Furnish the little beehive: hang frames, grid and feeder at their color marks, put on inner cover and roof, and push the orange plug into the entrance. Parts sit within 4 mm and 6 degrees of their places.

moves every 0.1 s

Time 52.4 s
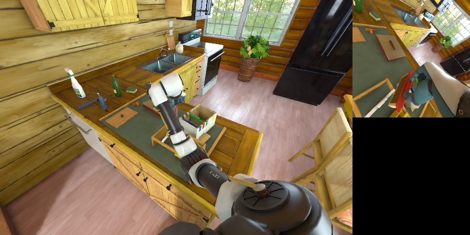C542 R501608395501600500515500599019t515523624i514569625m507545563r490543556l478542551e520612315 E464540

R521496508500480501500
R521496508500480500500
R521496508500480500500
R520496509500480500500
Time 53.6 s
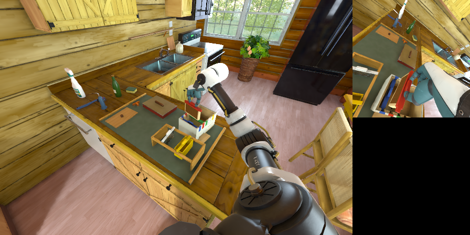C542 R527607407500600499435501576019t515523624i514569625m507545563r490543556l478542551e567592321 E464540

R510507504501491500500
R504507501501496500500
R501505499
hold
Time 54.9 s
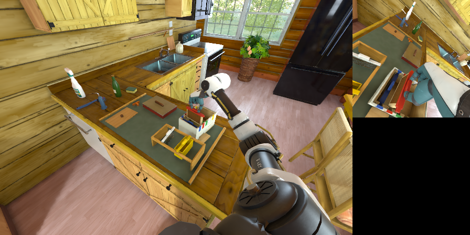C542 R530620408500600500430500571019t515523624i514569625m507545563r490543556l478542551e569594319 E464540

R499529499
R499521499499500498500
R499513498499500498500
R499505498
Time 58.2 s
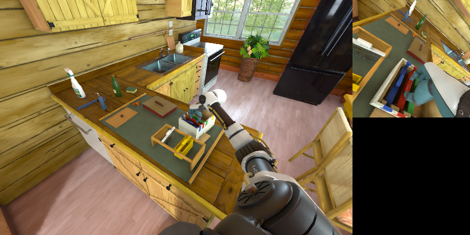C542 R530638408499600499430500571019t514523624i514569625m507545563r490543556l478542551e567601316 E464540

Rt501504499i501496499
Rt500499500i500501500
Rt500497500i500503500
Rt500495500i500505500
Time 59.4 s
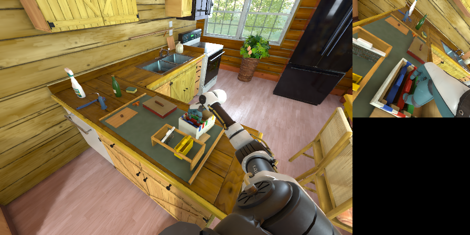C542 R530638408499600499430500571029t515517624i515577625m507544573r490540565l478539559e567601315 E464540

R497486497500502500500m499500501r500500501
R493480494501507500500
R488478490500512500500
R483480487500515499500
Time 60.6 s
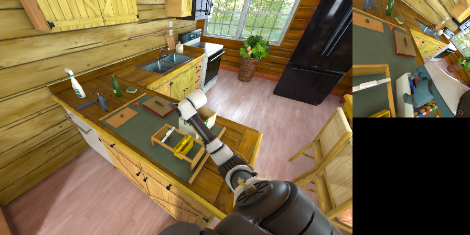C542 R513628397499600500483500599029t515517624i515577625m506544574r490540566l479539559e550616309 E464540

R481497487500519499500
R481498487500519500500
R481498487500518500500
R482499486500518499500
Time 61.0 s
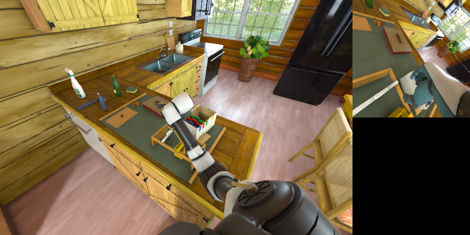C542 R505628392499600500510500600029t515517624i515577625m506544574r490540566l479539559e533621305 E464540

R482498486500519499500t500499500i500501500
R481500486500519499500
R481500486500518500500
R482504486500518500500
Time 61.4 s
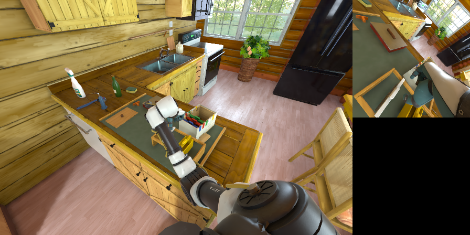C542 R498628387500600500536500593030t515516624i515578625m506544574r490540566l479539559e516622301 E464540

R483506488500516500500
R488507491500511499500
R494506494500506499500
R498504497
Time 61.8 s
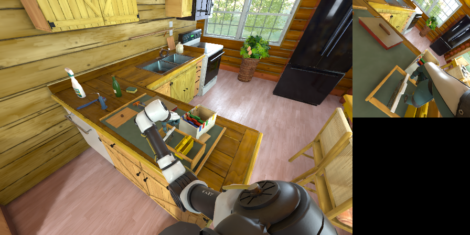C541 R493631384500600500551499586030t515516624i515578625m506544574r490540566l479539559e508622298 E464540

R499502498500501500500
hold
R499499498
hold
hold
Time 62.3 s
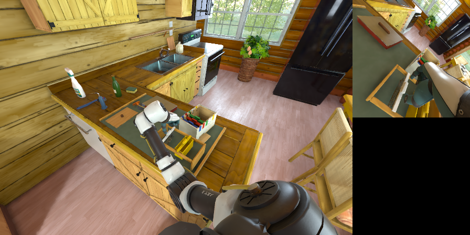C541 R492632383500600500552500585030t515516624i515578625m506544574r490540566l479539559e508622297 E464540

hold
R500505498
R500511498
R499514498
R499511498500500501500t500506500i500494500
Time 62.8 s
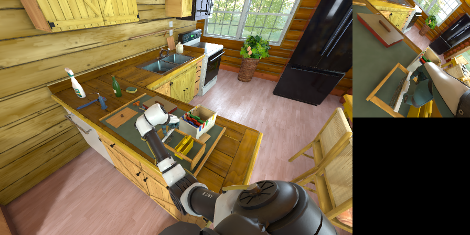C541 R492637383500600500552500585030t515516624i515578625m506544574r490540566l479539559e509623296 E464540

R499507498t500512500i500488500
R500503499t500512500i500488500
Rt500511500i500487500
Rt501501499i501496499
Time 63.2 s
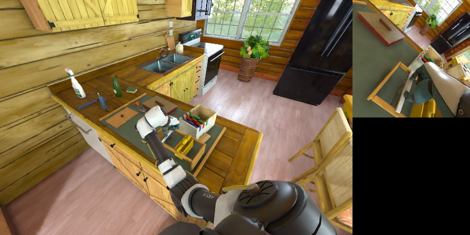C541 R492639383499600500552500585019t515523625i515570626m506543574r490540566l479539559e509624295 E464540

Rt501506498i501492497m500500498r500500498l500500498
Rt501511497i502488496m501500497r500500497
Ri501489497l501500497
Rt501513498m500500497r500500497
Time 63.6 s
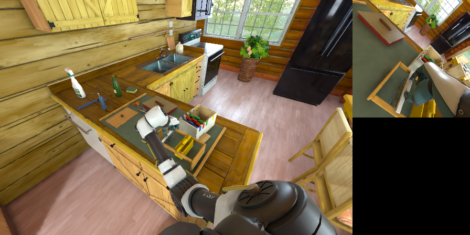C541 R492639383499600500552500585019t515522624i515569625m507544571r490540563l479539557e509624295 E464540

Rm500500497r500500497l501500497
R500496499m500500497
R500490499t501511498i502489498m500500497r500500497l500500498
R500478499t501512497m500500497l500500498
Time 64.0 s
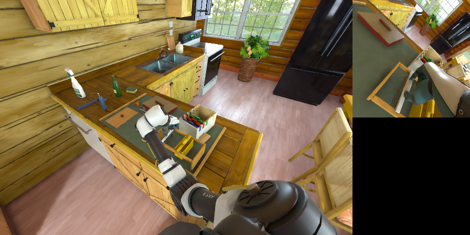C542 R492637383500600500552500585019t515523624i515570625m507544568r490540560l479539554e509623296 E464540

R500464498
R500453498i501488497m500500497r500501498l500501498
R500446499
R504448502500497500500
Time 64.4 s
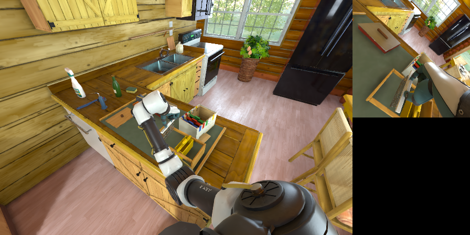C541 R492618383499600500552500585019t515523624i515570625m507544564r490541558l479540552e505618302 E464540

R512457508500491500500m500501498r499501499l500501499
R520470514500486500500
R524483517500482500500
R525493517500481500500t500511498r500501499l500501499
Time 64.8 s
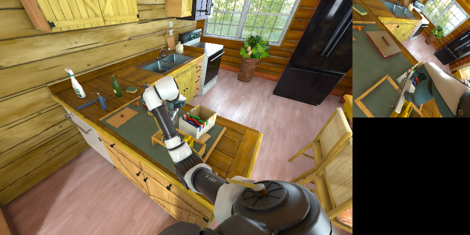C542 R501608389499600500533500594019t515523624i515570625m507545563r490542557l478541551e513614311 E464540

R524496517500481500500
R523496516500481500500
R523496516500481500500
R523496516501481500500
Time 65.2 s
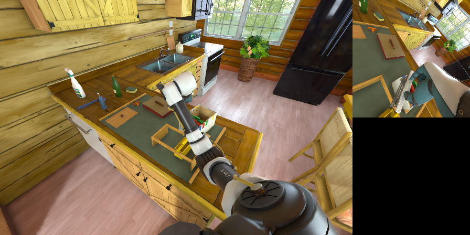C542 R510608396500600499507501600019t515523624i515569625m507545563r490542556l478542551e532611317 E464540

R523495517501481500500
R523496516500481500500
R522496516500481501500
R522496516500481501500
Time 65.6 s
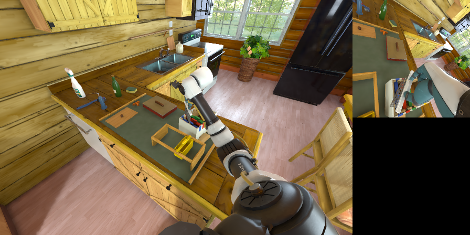C542 R520607403500600499479501598019t515523624i515569625m507545563r490542556l478542551e551604320 E464540

R522496516500481501500
R523495516501481501500
R523495517501481500500
R524495517501481500500
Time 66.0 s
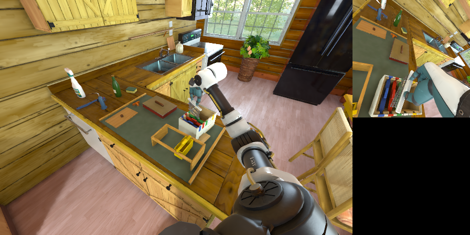C542 R529606411500600499453501589019t515523624i515569625m507545563r490542556l478542551e563595322 E464540

R523496517500481501500
R524498517500482501500
R523502517501482500500t501512498r500501499
R517506512501486500500
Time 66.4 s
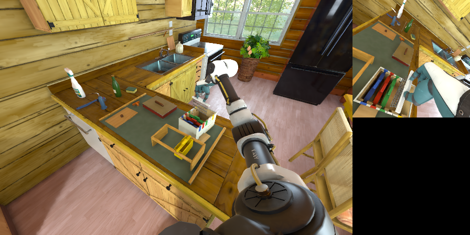C542 R539606418499600499433500574019t515523624i515569625m507545563r490543556l478542551e563587326 E464540

R509508506500492500500
R503507501500497499500
R501503498
R500501498
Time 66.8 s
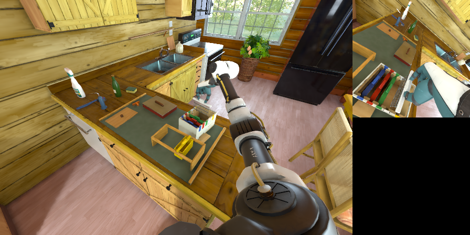C542 R541610419500600499429501571019t515523624i515569625m507545563r490543555l478542551e561585328 E464540

R500499498501500500500
hold
hold
hold
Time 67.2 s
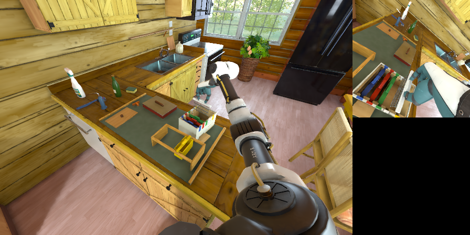C542 R541610419500600499429500571019t515523624i515569625m507545563r490543555l478542551e561586328 E464540

R500503498500501499500
R499510498501501498500
R499520498
R500527498
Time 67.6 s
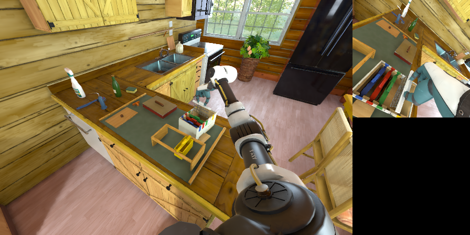C542 R541616419501600500430501571019t515523624i515569625m507545563r490543555l478542551e561588327 E464540

R500531498499501499500
R499531498
R499523498499500498500
R499514498499500498500
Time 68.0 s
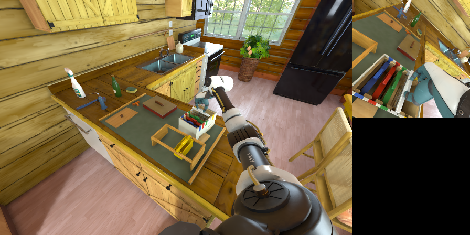C542 R541628419503600498430503571019t515523624i515569625m507545563r490543555l478542551e560592325 E464540

R499505499499500499500
R500501498
R500499498
R500499498
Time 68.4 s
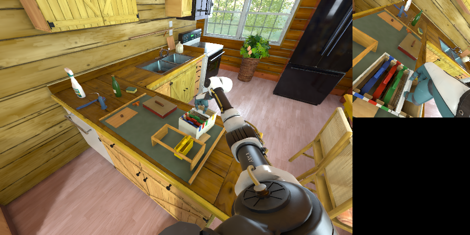C542 R541629419504600497430504571019t515523624i515569625m507545563r490543555l478542551e558592326 E464540

hold
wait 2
R500499498t502512497i501489498
R500501498
R500503498
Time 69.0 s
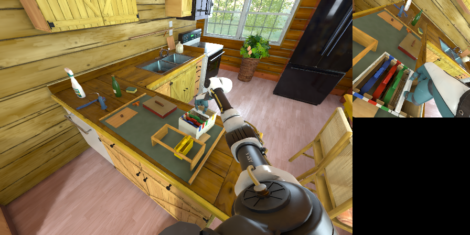C542 R541630419504600497430504571019t516523624i514570626m507545563r490543555l478542551e558592326 E464540

R499502498
R498501498
R499501498
R500502498501500501500
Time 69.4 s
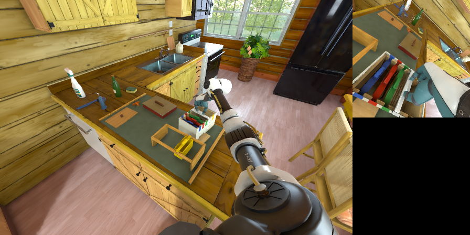C542 R541632419503600498430504571019t516523624i514569626m507545563r490543555l478542551e557593326 E464540

R500503497
R500503497501500501500
R500504498501501501500
R501505498501501501500
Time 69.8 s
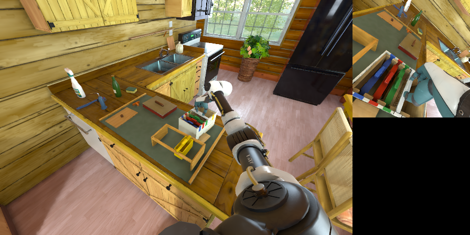C542 R541633419502600500431501572020t516522624i515569625m507545563r490543555l478542551e559594325 E464540

R500498498500500500500t500512498
hold
hold
hold
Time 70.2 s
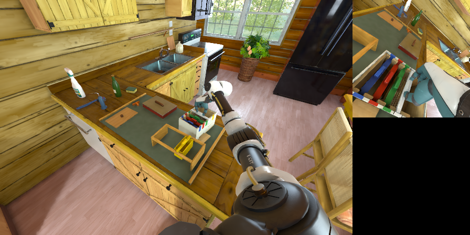C542 R541633419502600499430502572020t515522624i515569626m507545563r490543555l478542551e559594324 E464540

hold
hold
R501494498
R501490499
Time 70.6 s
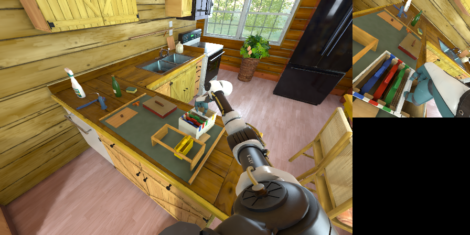C542 R541632419502600499430502572019t515522624i515569626m507545563r490543555l478542551e560594324 E464540

R500488499499500499500
R500490498
R499493498499500499500
R500495498
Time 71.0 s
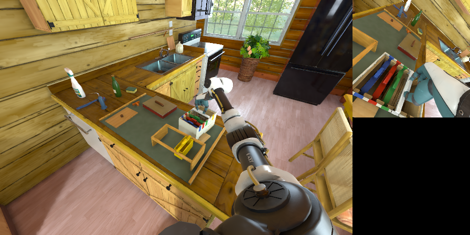C542 R541629419503600498430504572019t515523624i515569626m507545563r490543555l478542551e559592325 E464540

hold
R500497498500500499500
hold
hold
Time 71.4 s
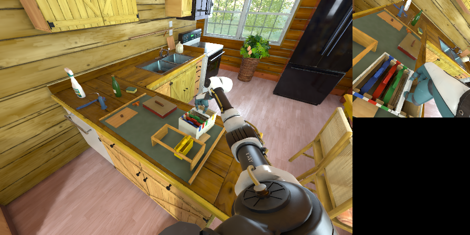C542 R541629419504600498430504572019t515523624i515569626m507545563r490543555l478542551e558592326 E464540

hold
R500500498
R500502498499500501500
R499503498
R498501499
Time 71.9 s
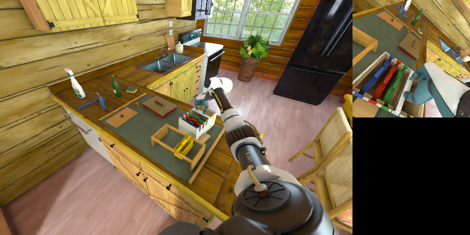C542 R541630419503600497430504572019t515523624i515569626m507545563r490543555l478542551e558592326 E464540

R498500499
R499500498
R500502497501500501500
R500503497501500502500
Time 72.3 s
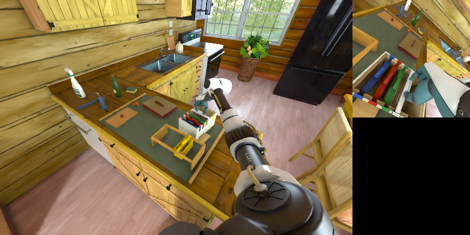C542 R541632419502600497430504572020t515522624i515569626m507545563r490543555l478542551e558592326 E464540

R501504497501500502500
R501503498502500501500
R500503498
R500503498
